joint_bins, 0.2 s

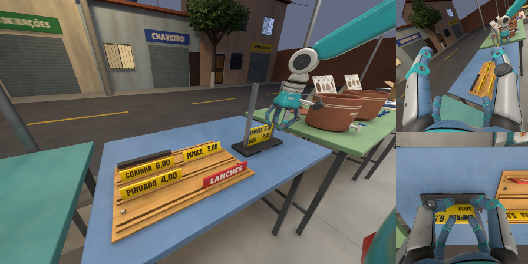R joints 59 106 -89 103 98 -50 -28, 346 -584 146, 12 -2 -99, 80 59 8, 41, tips 0 -28 123, 28 0 123, 0 27 123, -27 0 123. L joints 17 45 2 132 -89 49 -90, 414 176 395, 46 -88 -7, -82 -46 33, 126, tips 0 73 123, 73 0 123, 0 -73 123, -73 0 123. Torso joints 461. Base. Head -37 25. Camera 150 -55 338, 73 -54 -43, -60 -80 0

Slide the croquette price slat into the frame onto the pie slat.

126 128 131 163 86 138 183 85 128 128 128 128 128 128 128 128 128 128 128 128 128 128 128 128 128 128 128 255 128 128 128 128 128 128 128 128 128 128 128 128 128 128 128 128 128 128
